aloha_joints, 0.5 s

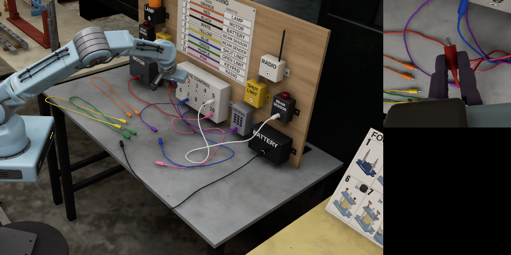R joints 10 52 53 84 -47 48 -31, 645 272 159, 18 39 -90, 90 -43 -1, 12. Torso joints 497. Base. Camera 623 -1336 1004, 6 84 -55, 100 -4 5
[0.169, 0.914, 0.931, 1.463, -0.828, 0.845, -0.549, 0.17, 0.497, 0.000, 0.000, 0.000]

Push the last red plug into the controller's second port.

[-0.029, 0.890, 0.671, 1.339, -0.836, 0.766, -0.055, 0.00, 0.497, 0.000, 0.000, 0.000]
